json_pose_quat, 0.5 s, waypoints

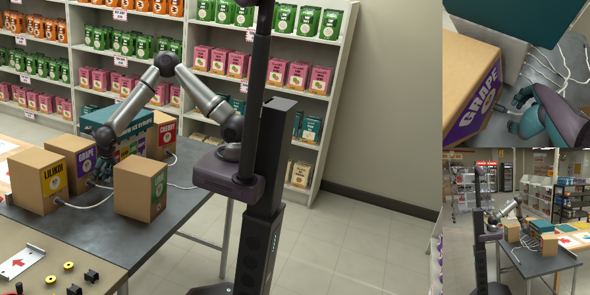R 544 204 84, 36 29 -89, 0 -95 -31, 31, tips 14 24 124, 24 70 125, 6 70 126, -10 40 65, -22 40 58. Base. Camera -471 1263 885, 38 -83 -41, -89 -45 9
{"arm": {"position": [0.544, 0.204, 0.084], "rotation": [0.155, -0.971, 0.030, -0.181], "gripper": 0.031, "thumb": [0.014, 0.024, 0.124], "index": [0.024, 0.070, 0.125], "middle": [0.006, 0.070, 0.126], "ring": [-0.010, 0.040, 0.065], "little": [-0.022, 0.040, 0.058]}, "base": [0.000, 0.000, 0.000]}

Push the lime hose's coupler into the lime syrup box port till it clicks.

{"arm": {"position": [0.540, 0.204, 0.121], "rotation": [0.097, -0.984, 0.064, -0.137], "thumb": [0.015, 0.024, 0.124], "index": [0.024, 0.070, 0.126], "middle": [0.007, 0.070, 0.126], "little": [-0.021, 0.040, 0.059]}}
